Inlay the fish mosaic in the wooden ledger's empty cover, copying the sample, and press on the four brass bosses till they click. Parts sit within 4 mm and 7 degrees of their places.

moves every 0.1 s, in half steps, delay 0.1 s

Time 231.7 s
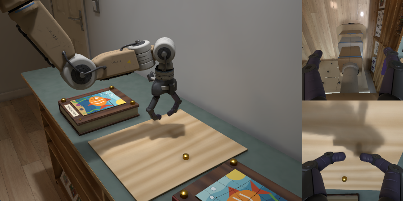C526 R513616458499600501584501555026t500479630i500521631e451561439 L326551449500600500584500555126t500575646i500426647e283470418

R542496480
R526496487498502498500
R513496492500502498500
R505496495
R502496498500500498500
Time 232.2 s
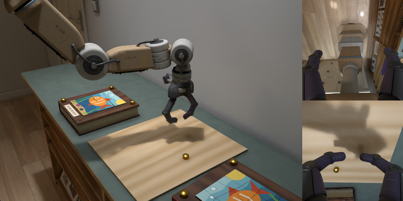C526 R521615455499600500585500553026t500479630i500521631e456557440 L325551449500600500584500555126t500575646i500426647e283470418

hold
hold
B499501500
B492505500
B480512500
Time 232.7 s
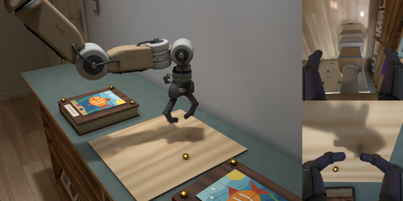C526 R522615455500600500585500553026t500479630i500521631e456557440 L325551449500600500584500555126t500575646i500426647e283470418

B467519500
B459523500
B458524500
B463521501
B473515501
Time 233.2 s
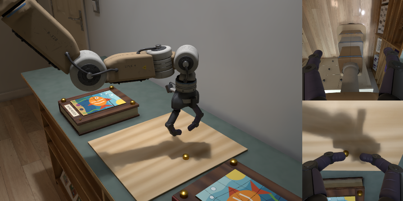C526 R523615430500600501585500553026t500479630i500521631e458557415 L327551425500600500584500555126t500575646i500426647e284470393

B487508500
hold
hold
hold
hold
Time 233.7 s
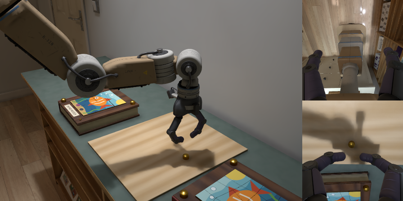C526 R523616427500600500584500553026t500479630i500521631e458557412 L327551421500600499583500555126t500575646i500426647e285470389

hold
hold
hold
R498514498
R498534496
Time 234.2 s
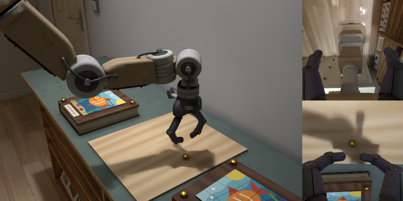C526 R523616426500600500585500553026t500479630i500521631e458557412 L327551421500600500583500555126t500575646i500426647e285470389

R499544496
R500544498
R498540498
R498530498
R498522498
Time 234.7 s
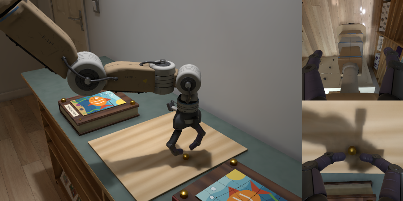C526 R523628426500600500585500553026t500479630i500521631e458556415 L327551421500600500584500555126t500575646i500426647e285470389

R499516496
R499510496
hold
R498498498
Rt500504500i500495500
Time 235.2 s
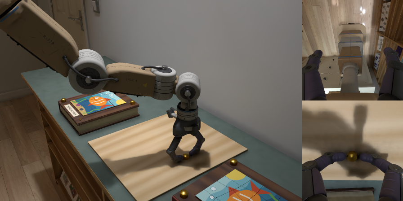C526 R523632426500600500585500553026t500479630i500521631e459556415 L327551421500600500583500555126t500575646i500426647e285470389

hold
Rt500504500i500495500
Rt500503500i500496500
Rt500498500i500499500
Rt500500499i500496498
R499498496t500502498i500493496
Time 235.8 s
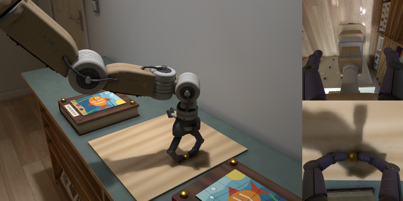C526 R523632426500600500585500553017t500482630i500516631e459556415 L327551421500600500583500555126t500575646i500426647e285470389

hold
Rt500505498i500494498
hold
hold
R498494498
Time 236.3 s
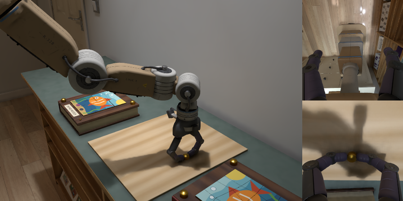C526 R523632426500600500585500553015t500482630i500514630e459556415 L327551421500600500583500555126t500575646i500426647e285470389

R498490498
R500484498
R500480498
R498478496
R498478496
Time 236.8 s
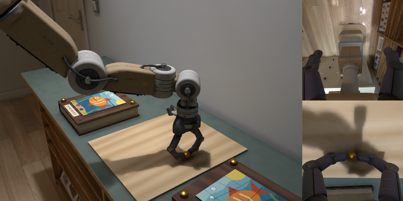C526 R523629426500600500584500554015t500483630i500514630e458557415 L327551421500600500583500555126t500575646i500426647e285470389

R499480496
R500486498
R500492498
hold
hold
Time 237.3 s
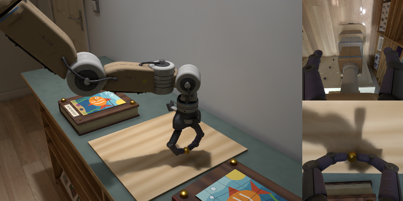C526 R523626426500600500585500553015t500483630i500514630e458557414 L327551421500600500583500555126t500575646i500426647e285470389

hold
hold
R498496496
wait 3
R488496502
R475496509
R460494515
